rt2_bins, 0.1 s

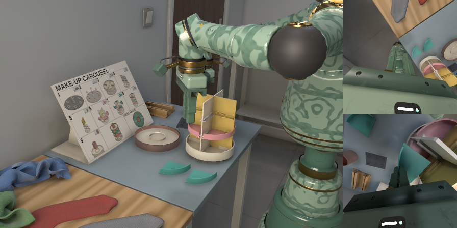R 458 -62 961, 0 -1 -100, -64 77 -1, 4. L 330 399 1083, 0 -1 -100, 63 -78 0, 18. Base. Camera 33 1161 1440, 38 -84 -40, -90 -43 3

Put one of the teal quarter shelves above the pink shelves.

0 127 130 128 129 128 129 254 128 128 128 128 128 128 214 128 128 128
